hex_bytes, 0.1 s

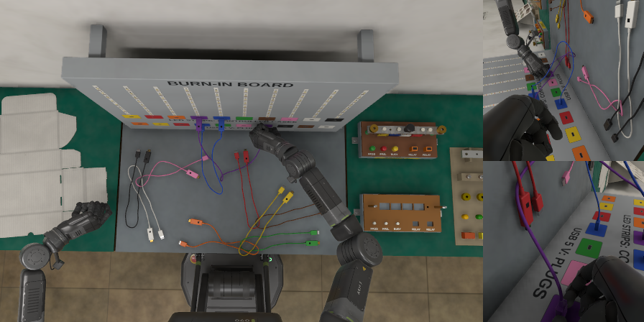R 87 1197 274, 2 59 81, -100 7 -2, 5, tips 20 33 106, 18 59 107, 6 46 63, -11 43 55, -22 42 51. L -444 1112 15, 1 58 81, -100 0 1, 16, tips 17 -25 106, 17 -69 108, 6 -43 74, -10 -40 66, -21 -39 60. Base. Camera 1275, 1 99 13, 100 -1 0

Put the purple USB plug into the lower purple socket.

7FE8007F78028637FCFFF800800800800800800800800800800800800800800800800800800800800800D42800800800800800800800800800800800800800800800800800800
